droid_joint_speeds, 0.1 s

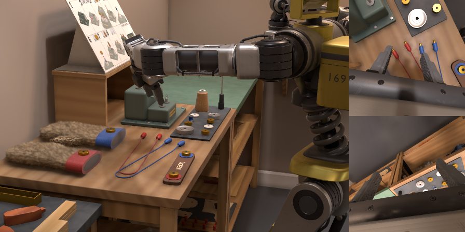R joints -18 91 33 128 -80 101 -140, 301 -355 1042, 0 0 -100, 0 100 0, 110. L joints 84 17 -89 61 -72 67 -72, 561 -2 956, 1 -49 -87, -93 31 -19, 57. Torso joints 428. Base. Camera -531 1481 1453, 54 -79 -29, -82 -57 2

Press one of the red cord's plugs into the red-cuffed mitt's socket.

[0.00, 0.01, 0.00, 0.00, 0.00, 0.00, 0.01, 0.00, -0.26, 0.06, 0.02, -0.09, -0.03, -0.59, 0.70, 0.51, 0.000, 0.000, 0.000, 0.00]
